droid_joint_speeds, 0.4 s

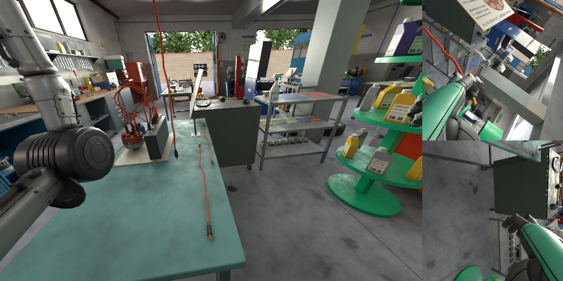R joints 93 67 -29 110 78 -114 -31, 459 -381 1148, 22 -56 -80, 67 68 -30, 96, tips 15 -36 106, 21 130 107, 4 130 108, -13 131 104, -30 124 85. L joints 103 14 5 88 38 -86 157, 582 245 1498, 59 -47 65, -72 5 69, 96, tips 15 36 106, 21 -130 107, 7 -130 108, -16 -131 105, -31 -125 83. Torso joints 171. Base. Head 10 15. Camera 194 16 1242, 87 17 -46, 17 -98 -4

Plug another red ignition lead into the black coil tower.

[-0.01, 0.01, 0.00, -0.01, 0.00, 0.01, -0.01, 0.00, 0.000, 0.000, 0.000, 0.000, 0.000, 0.000, 0.000, 0.000, 0.000, 0.000, 0.000, 0.000, 0.000, 0.000, 0.000, 0.00, -0.01, -0.01, -0.01, -0.01, 0.01, 0.00, 0.00, 0.000, 0.000, 0.000, 0.000, 0.000, 0.000, 0.000, 0.000, 0.000, 0.000, 0.000, 0.000, 0.000, 0.000, 0.000, 0.000, 0.020, 0.053, 0.381, 0.00, 0.00]
